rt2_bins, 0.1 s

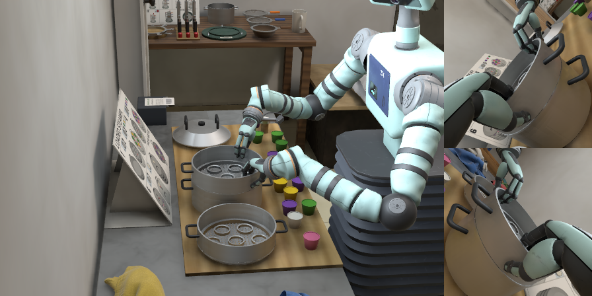R 478 -44 125, 24 26 -94, 45 82 35, 3, tips 13 30 104, 18 46 105, 2 46 106. L 472 133 122, 26 -26 -93, -52 78 -36, 3, tips 13 -33 104, 18 -48 105, 4 -49 105. Base. Camera 704 1670 999, -8 -89 -44, -100 9 1

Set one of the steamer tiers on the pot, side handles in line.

0 128 128 132 128 128 128 206 128 124 128 128 132 128 128 132 128 128 128 133 128 128 128 201 128 134 128 128 124 128 128 124 128 128 128 128
